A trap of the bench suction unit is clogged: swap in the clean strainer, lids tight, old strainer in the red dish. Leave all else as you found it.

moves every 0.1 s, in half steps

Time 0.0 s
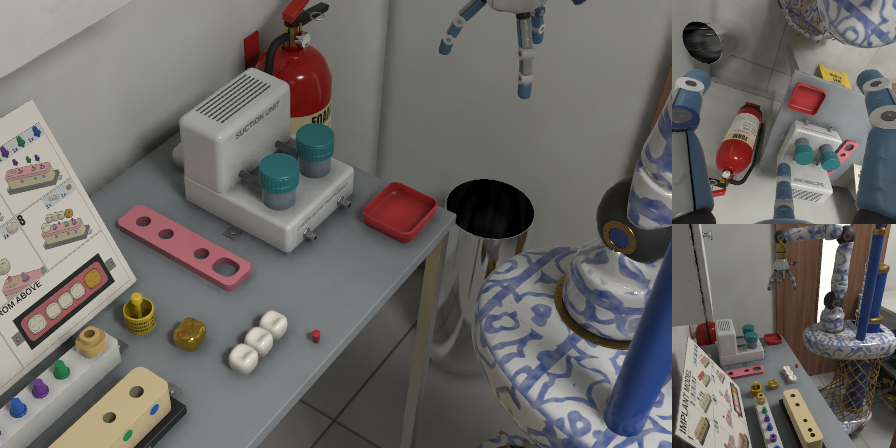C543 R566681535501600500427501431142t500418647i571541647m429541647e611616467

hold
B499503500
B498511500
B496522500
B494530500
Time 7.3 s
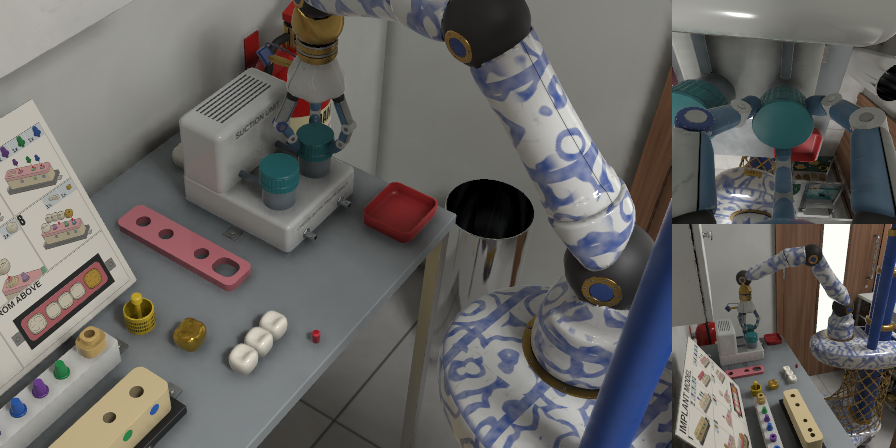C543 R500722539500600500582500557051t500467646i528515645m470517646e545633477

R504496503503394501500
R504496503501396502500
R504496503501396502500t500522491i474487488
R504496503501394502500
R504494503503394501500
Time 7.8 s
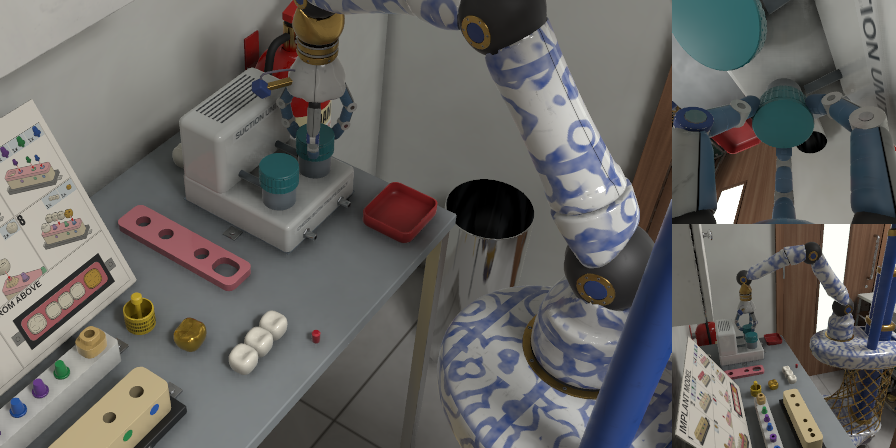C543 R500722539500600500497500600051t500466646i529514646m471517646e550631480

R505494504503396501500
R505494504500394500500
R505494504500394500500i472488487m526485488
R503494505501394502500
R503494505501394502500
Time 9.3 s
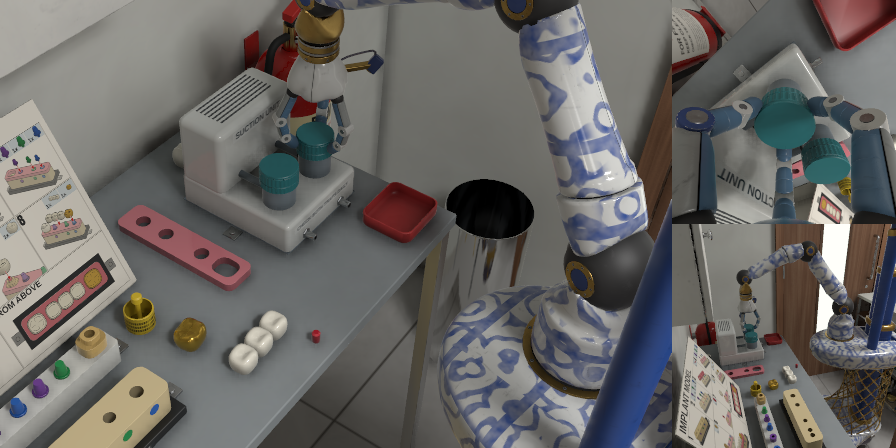C543 R501722539500600500490500400051t500468645i528517646m469518646e562632492

R501492502500394500500
R501492502501394502500t500519493i474485487m529483486
R501492502501392502500
R503492501501414502500
R503492501500458500500
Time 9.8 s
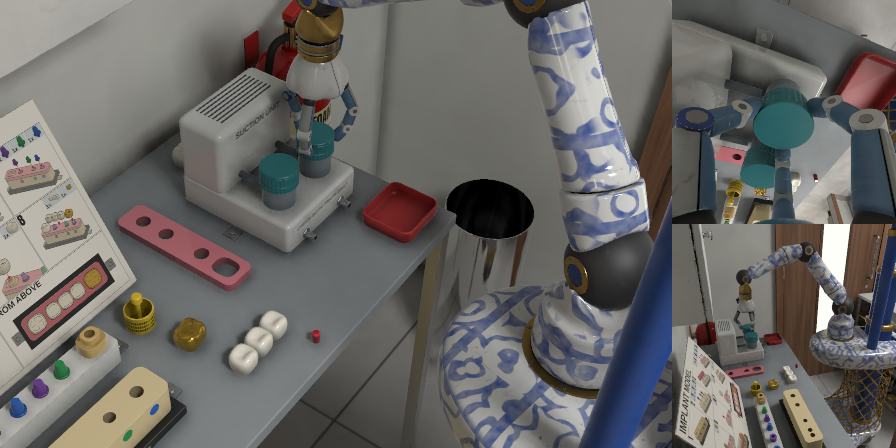C543 R501722539500600500571500429051t500468646i527517646m468516646e565633496

R503492501500488500500
Ri477485488m530486487
hold
R502498499500500500500
hold
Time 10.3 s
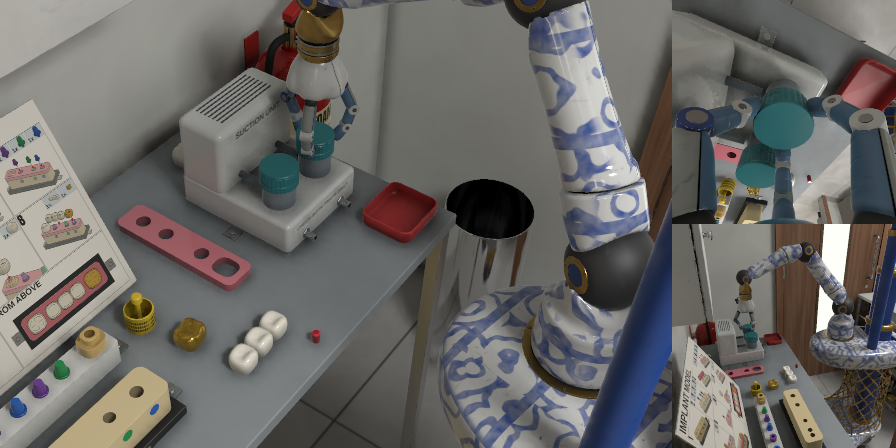C543 R501722539500600500573500431051t500468646i527517646m468517646e566633497

hold
hold
R500500500500500500500
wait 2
Rm530486487
R502498499t500515495i482488492m523489491
R503496501500504500500t500505499i493496498m508496498
R503492501500506500500t500499500i500501500m499500500
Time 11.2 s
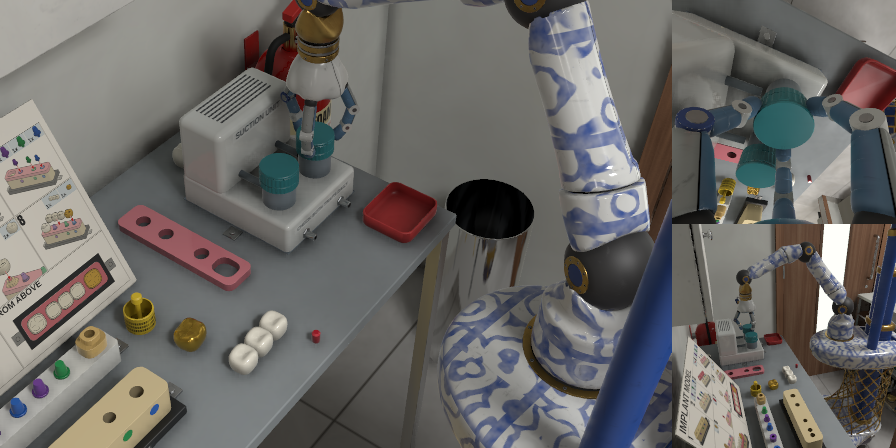C543 R501722539500600500572500431051t500467646i528516646m469517646e565633497

Rt500499500i501501500m499500500
R502494499500504500500t500499500i501501500m499501500
Rt500498500i502501500m499501500
R500500500500510500500t500496500i505503500m497502500
R500500500500544500500t500495500m497502500
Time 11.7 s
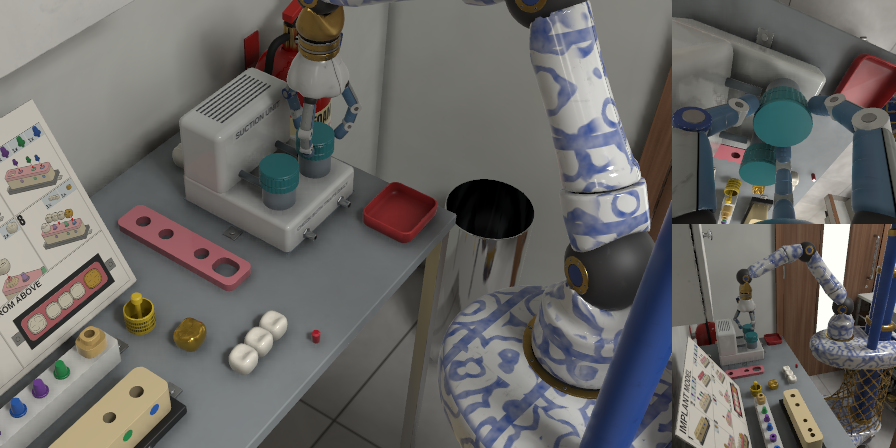C543 R501721539500600500569500428057t500464646i530518646m466519647e565633496

R500500500499578498500i504502500m498502500
R500500500499598498500t500498500m500501500
R500500500500604500500m501500500
R499500498500606500500i501500500
R499498498500606500500
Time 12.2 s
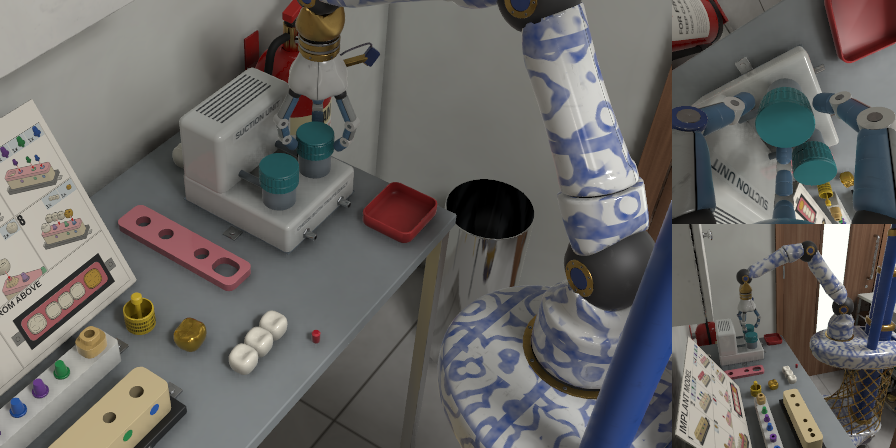C543 R501721539500600500497500400065t500460646i534520646m464521647e562632492

R500498500500606500500
R500500500497604499500
R500500500497606499500
R500500500500606500500
R500500500500606500500
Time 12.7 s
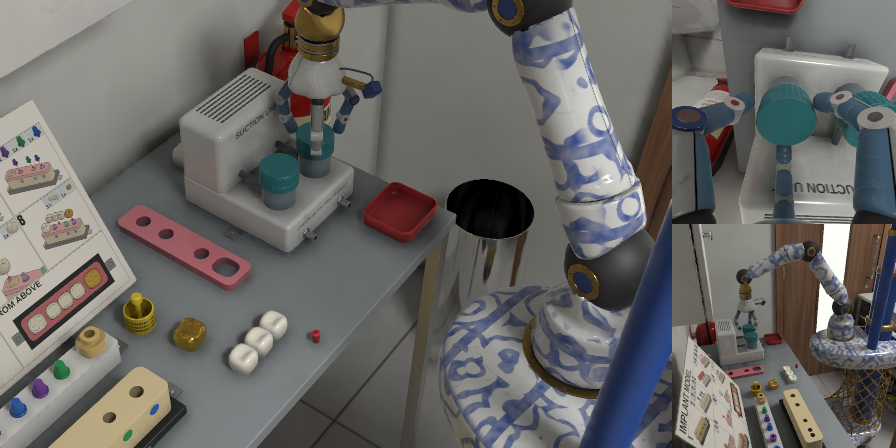C543 R501721539500600500409500458065t500460646i535520646m465520647e559631488

R500500500499606498500
R500500500499606498500
R500500500500604500500
R500500500498604501500
R500500500498606501500
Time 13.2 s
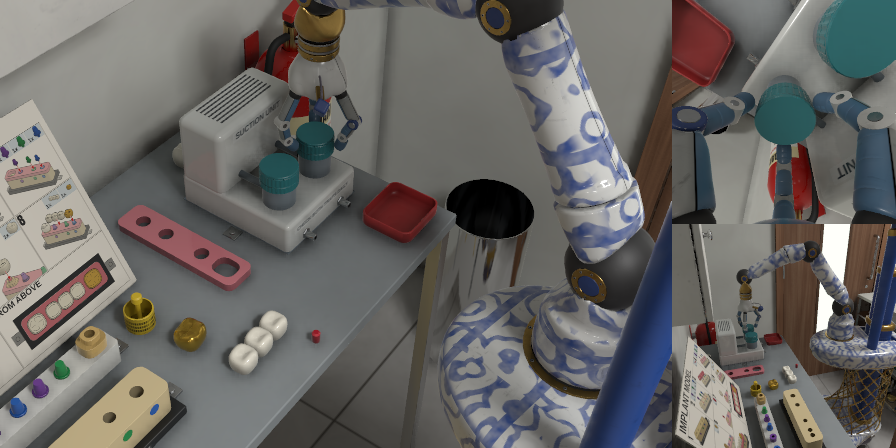C543 R501721539500600500416500554065t500460646i535520646m465520647e555631485

R500500500500606500500
R499500498499606498500
R500500500499604498500
R500500500500606500500
R500500500500606500500
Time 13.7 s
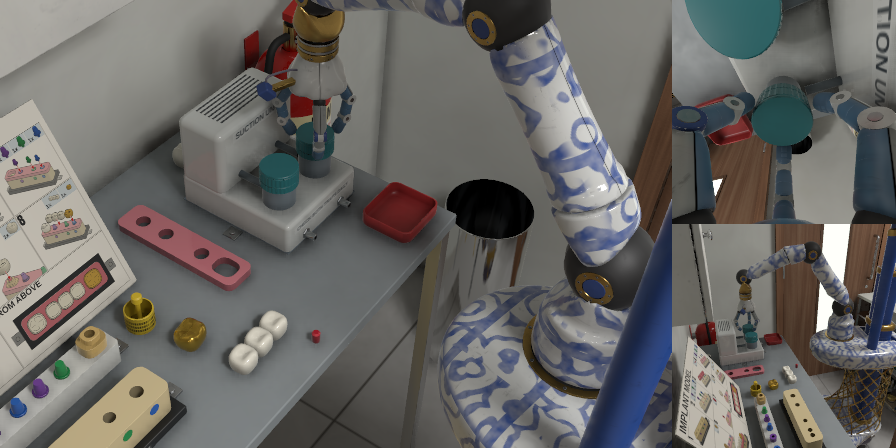C543 R501721539500600500490500600065t500460646i535520646m465520647e551631481

R500500500500604500500
R500500500500606500500
R502500499497606499500
R499500498497604499500
R498500501500606500500
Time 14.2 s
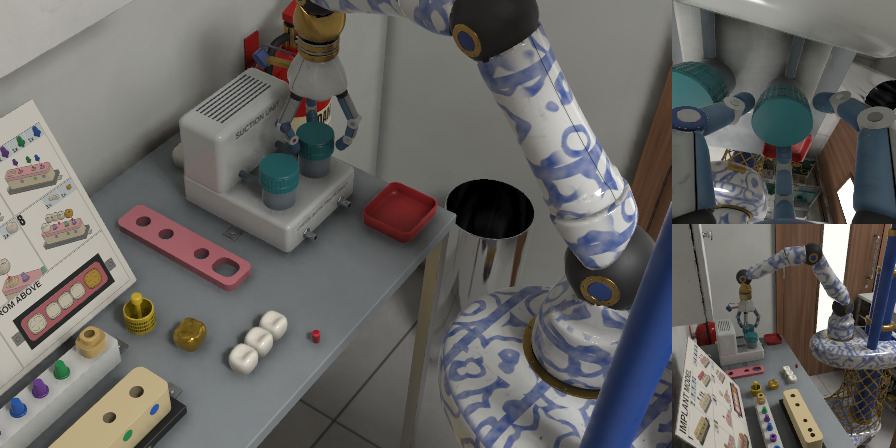C543 R501721539500600499584500554065t500460646i535520646m465520647e547632477

R500500500500606500500
R502500499499606498500
R500500500499606498500
R500500500499606498500e475510479
R500500500499604498500
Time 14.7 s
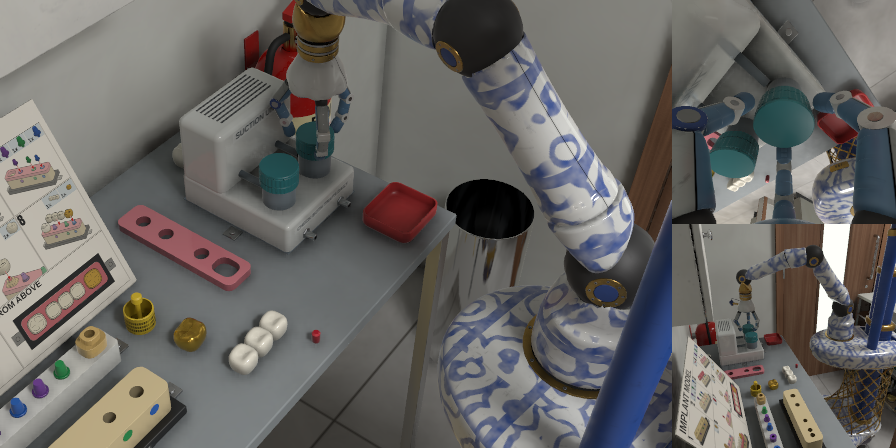C543 R501721539500600500590500457065t500460646i535520646m465520647e542634473

R499500498500598500500
R500500500500560500500
R500500500500522500500
hold
hold
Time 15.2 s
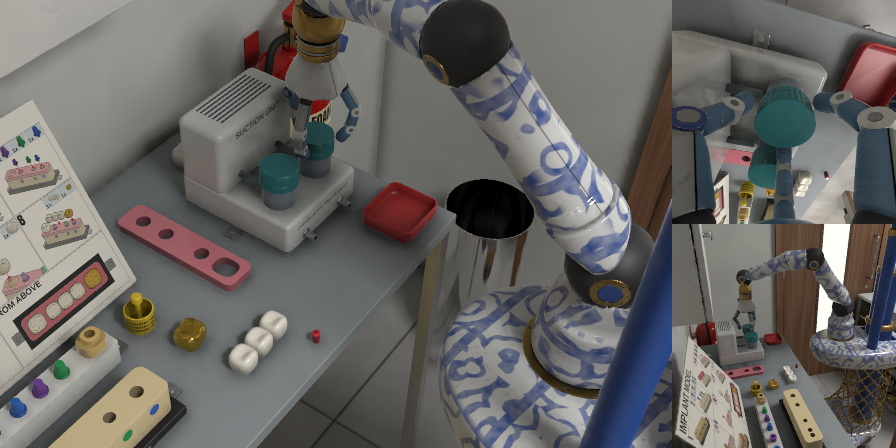C543 R500721539500600500561500420065t500460646i535520646m465520647e539635471

Rt500503500i498499500m502499500
Rt500505500i496498500m504498500
hold
Rt500505500i496498500m504497500
Rt500504500i496498500m504497500
Rt500501500i500499500m501499500
Rt500506498i492495498m509495497
Rt500513496i483490494m517490494
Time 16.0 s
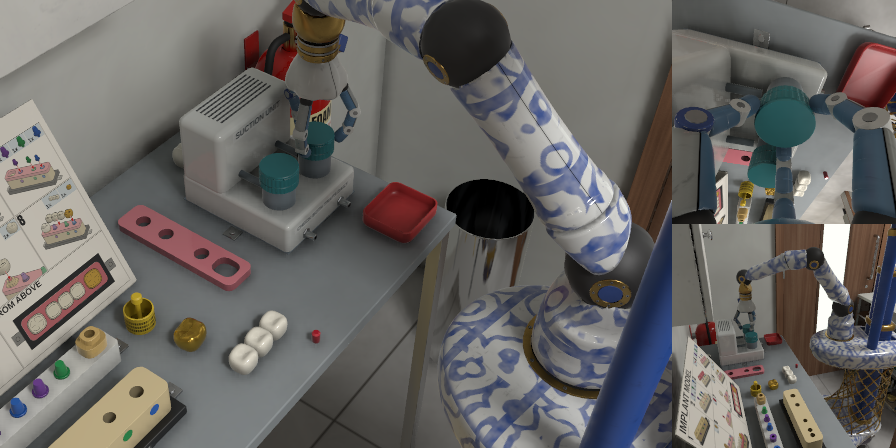C543 R500721539500600500561500421055t500466647i531518646m469518647e539635471

R500500500500492500500t500518494i477487491m523487491
R500500500500456500500
R500498500500416500500t500516494i479488491
R500498500500396500500t500515495i481488492m521489492
R502498499501394502500m520490492
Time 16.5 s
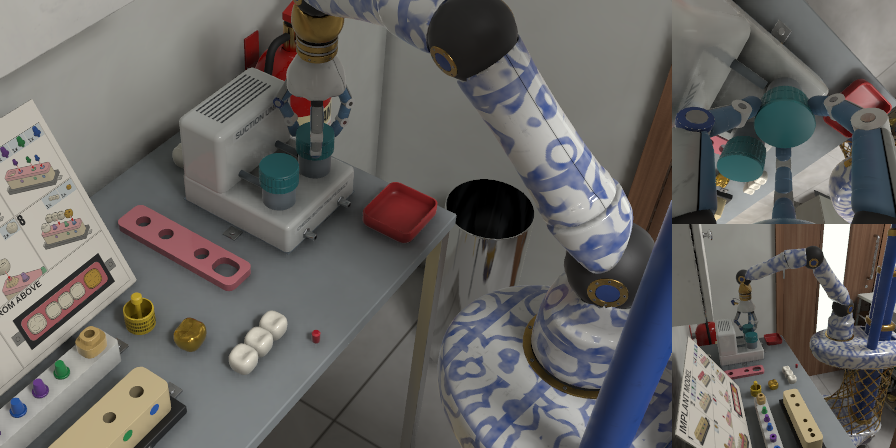C543 R500721539501600500593499463052t500467646i529517646m469517646e542634473

R503498501501396502500t500514495i482489493
R503498501503394501500
R501496502503394501500m520490493
R501496502501394502500t500515495
R501496502500392500500i481489492m521490492
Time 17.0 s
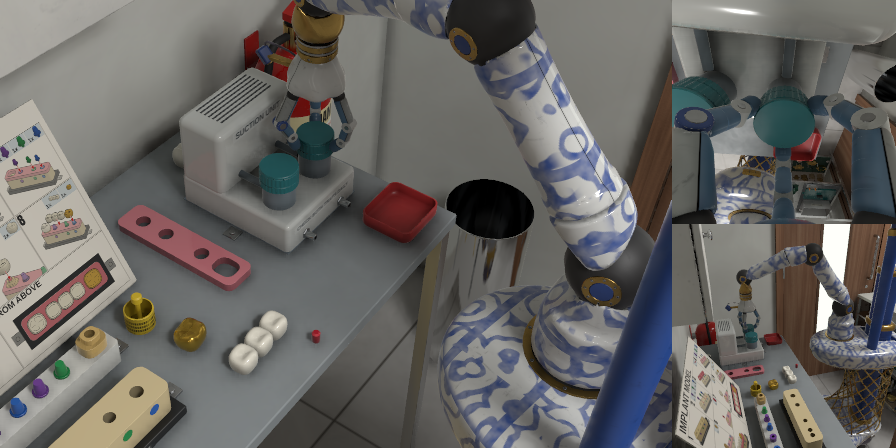C543 R500721539500600500581500558052t500467646i529517646m470516646e547632477

R501496502501394502500
R501496502501394502500
R501496502501396502500
R501496502501394502500
R501496502501394502500
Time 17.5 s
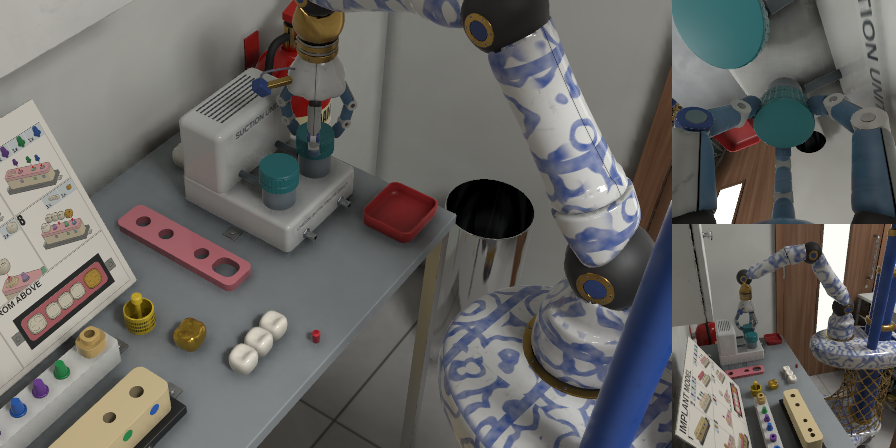C543 R500721539500600500495500600052t500466646i529517646m470516646e551631481

R501496502501394502500
R501496502501394502500
R501494502501394502500
R501494502501394502500
R499494503501396502500
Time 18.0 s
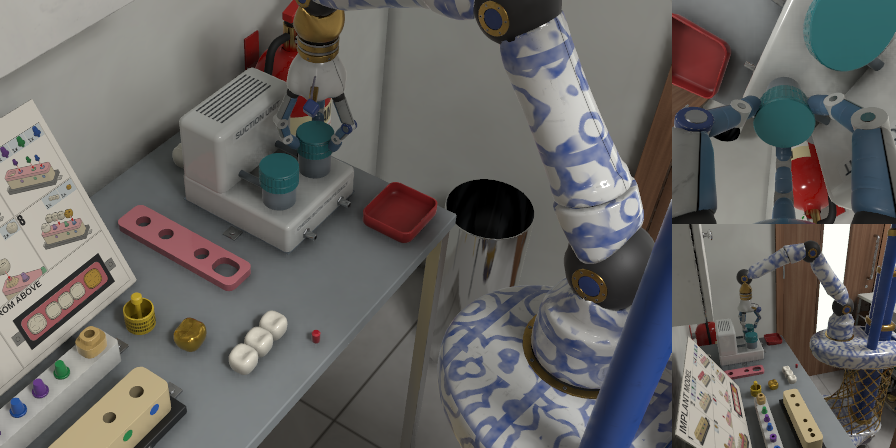C543 R501721539500600500413500550052t500467646i530517646m470517646e555631484

R499494503501394502500
R501494502501394502500
R501494502501394502500
R501494502500394500500
R500494500500394500500
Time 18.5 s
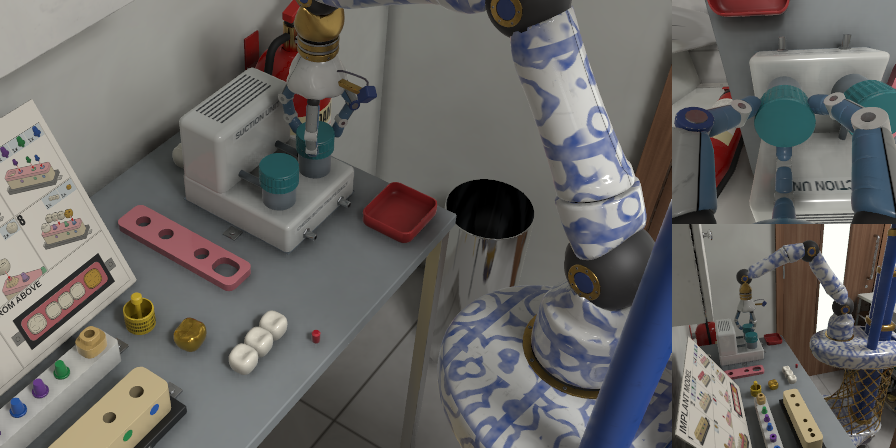C543 R501721539500600500412500453052t500467646i530517646m470517646e559631488

R500494500501396502500
R500494500501396502500
R501494502501394502500
R501494502500394500500
R502494499500394500500
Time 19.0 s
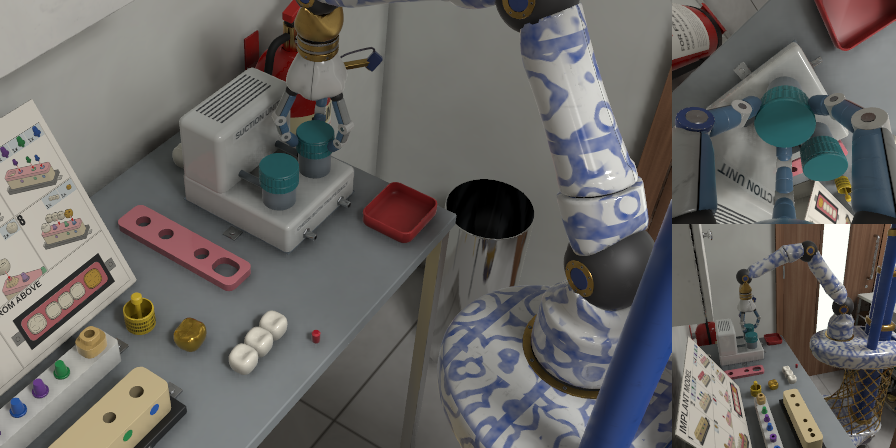C543 R500721539500600500492500400052t500467646i530517646m470517646e562632493

R502494499500394500500
R502494499501396502500m520490493
R503494501501402502500
R503494501500440500500
R502498499500478500500
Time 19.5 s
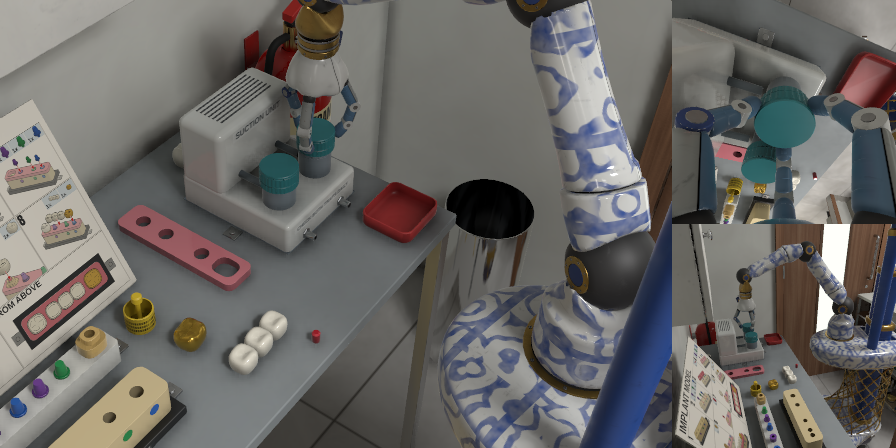C543 R500720539500600500570500429052t500467646i529517646m470517646e566633496

R500500500500496500500
hold
R502496499
R502476499
R502454499
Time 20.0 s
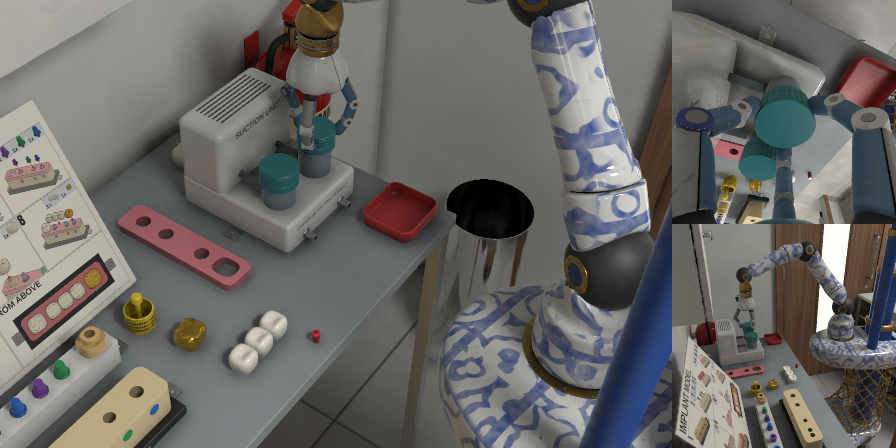C543 R501718539500600500572500430052t500467646i530517646m470517646e566632496

R500438500
R500430500
R500432500
R500448500
R499470498
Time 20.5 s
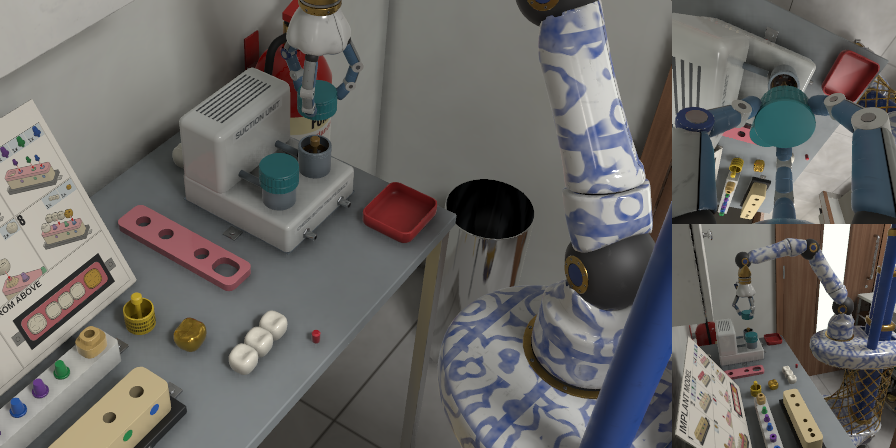C543 R501701539500600500572500430052t500467646i530517646m470517646e567630492

hold
hold
hold
R509512475499504498500
R518524445500510500500
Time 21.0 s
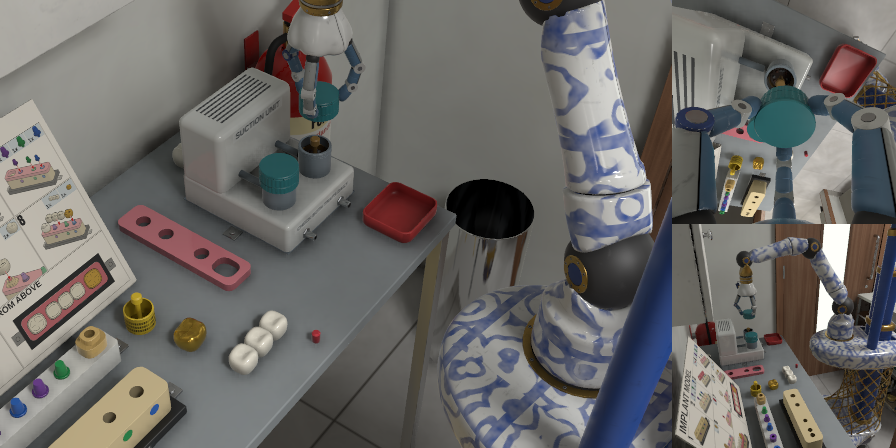C543 R502702535500600500570500429052t500467646i530517646m470517646e568629491

R523534426500512500500
R525540420500512500500
R525546420500514500500
R526548422499514498500
R523552426499514498500
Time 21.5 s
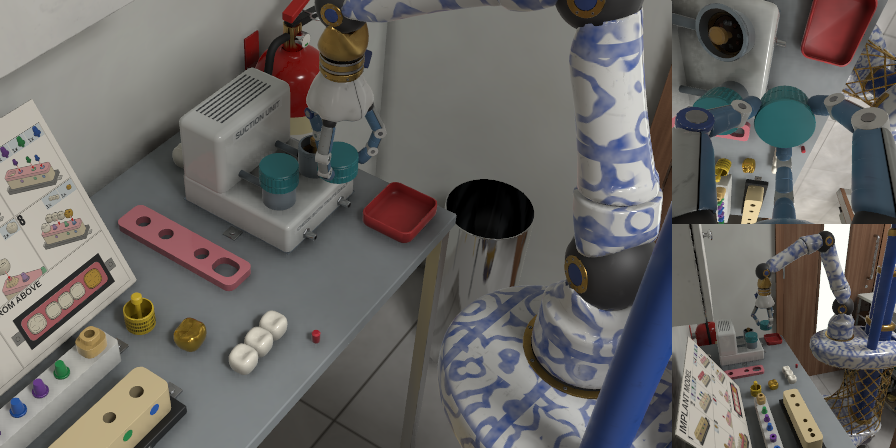C543 R509714514500600501560500420052t500467646i530517646m470517646e574621477

R521558429498514501500
R521564434498514501500
R520570444500514500500
R514576458499514498500
R509576470499512498500
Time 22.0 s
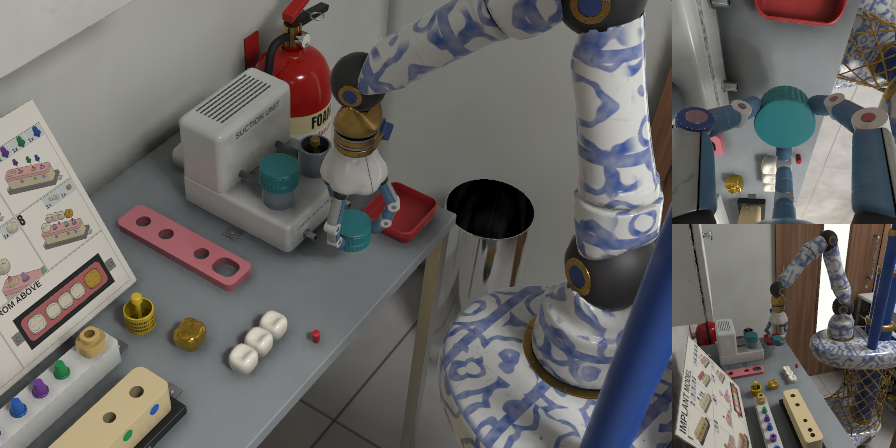C543 R513733499501600500549500413052t500467646i530517646m470517646e573620473

R505570484498510501500
R502560495499508503500
R502546499500506500500
R500530500500506500500
R500514500
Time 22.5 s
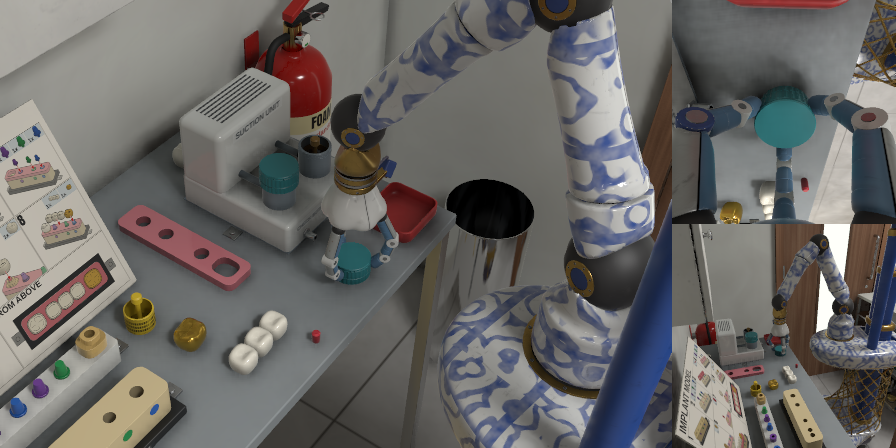C543 R514746497500600499543499410052t500467646i530517646m470518646e567624480

hold
hold
R500500500
hold
hold
hold
R500500500i479489492m520489492
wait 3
R500502500500498500500t500510497i485492495m514492495
R500504500t500503499i496498499m504498499
Rt500499500i501500500m500501500
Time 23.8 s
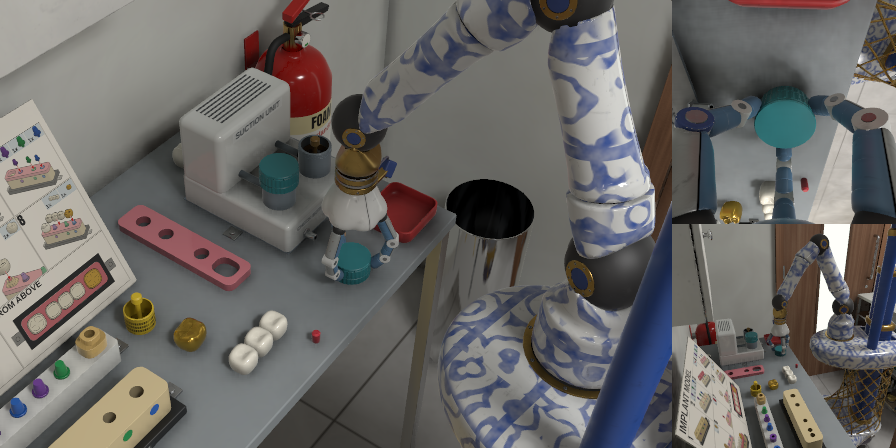C543 R514746497500600499544500410053t500467646i530518646m469518646e567624480

R500504500t500499500i501500500m499501500
Rt500498500i502501500m499501500
R500498500502498499500t500498500i502501500m498501500
R500472500502494499500t500494500i504503500m496502500
R500442500500492500500i504502500
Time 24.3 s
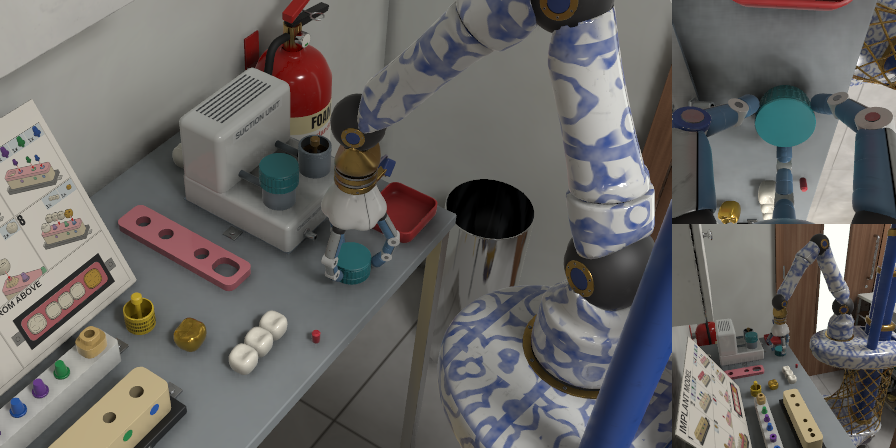C543 R514744497500600500546500411059t500463646i533519646m467520646e568623479

R500418504500488500500
R496404514500486500500
R491402530498484501500
R485410547497484499500t500499501
R478424569499484498500
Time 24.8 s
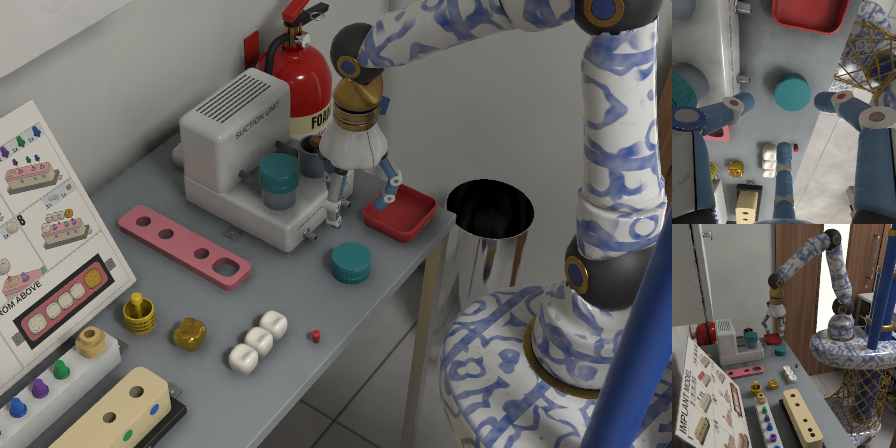C543 R512720503500600500557500418066t500459646i536521646m464521646e576619470

R474442582500484500500
R471464593500484500500
R469482601500486500500
R469498599500486500500
R473508589500486500500
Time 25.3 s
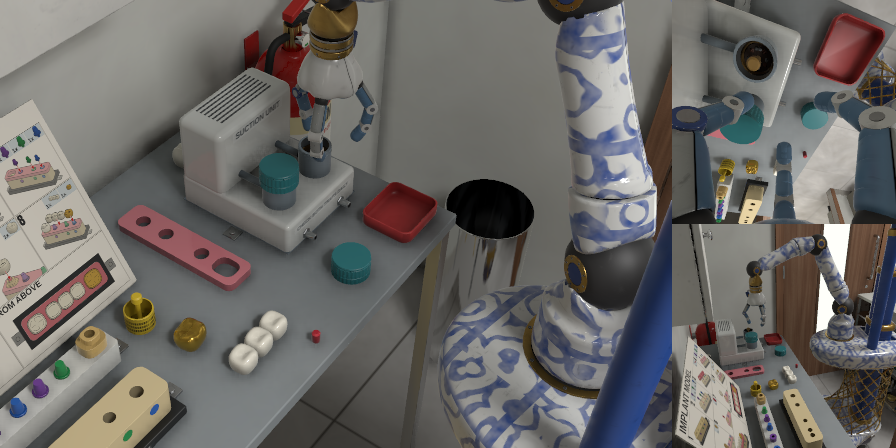C543 R504711528500600499568499427067t500458647i536521646m464521646e570626487

R481514570503490501500
R485518552503492501500
R492512527
hold
R500500500
